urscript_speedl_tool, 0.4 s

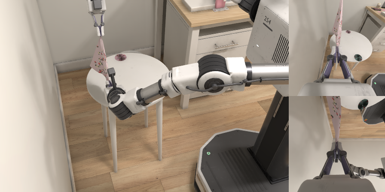R -183 684 1087, 13 81 -58, 96 5 28, 1. L -134 790 883, -28 34 90, 95 0 30, 2. Camera 1662, 0 70 72, 100 0 0

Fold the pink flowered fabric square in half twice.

speedl(in_tool([0.009, 0.009, 0.013, 0.00, 0.00, 0.00]), a=5) # right
rq_move(250) # right
speedl(in_tool([-0.016, 0.008, 0.005, 0.01, 0.00, 0.02]), a=5) # left
rq_move(243) # left
